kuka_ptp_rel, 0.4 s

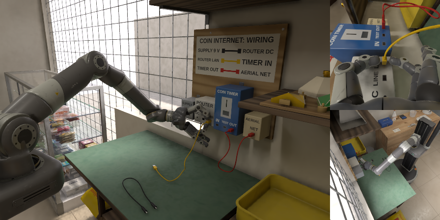R joints -14 61 -22 80 -107 74 -60, 782 -273 1034, 29 -95 -6, -1 6 -100, 22, tips 0 -24 157, 30 102 173, 0 21 160, -30 103 173. Torso joints 762. Camera -170 -693 1384, 79 55 -27, 58 -82 0

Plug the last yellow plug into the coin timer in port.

PTP_REL {A1 -2.89, A2 -1.81, A3 -0.22, A4 3.92, A5 0.16, A6 1.66, A7 0.99}
GRIP(25.9)
SET_thumb({thumb_x 0.0, thumb_y 2.2, thumb_z 0.1})
SET_index({index_x 0.0, index_y 12.9, index_z -9.8})
SET_middle({middle_x 0.0, middle_y -2.3, middle_z 0.0})
SET_ring({ring_x 0.0, ring_y 10.6, ring_z -8.8})
